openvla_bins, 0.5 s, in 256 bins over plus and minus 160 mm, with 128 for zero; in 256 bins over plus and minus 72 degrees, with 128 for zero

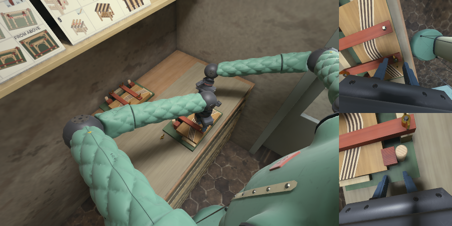R 205 -77 1133, -19 79 58, -76 -49 42, 40. L 175 70 942, 5 60 80, 32 75 -58, 40. Base. Camera 914, -5 -60 -80

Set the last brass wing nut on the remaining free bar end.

127 128 128 128 128 128 92 49 133 128 127 112 106 93 128 128 128
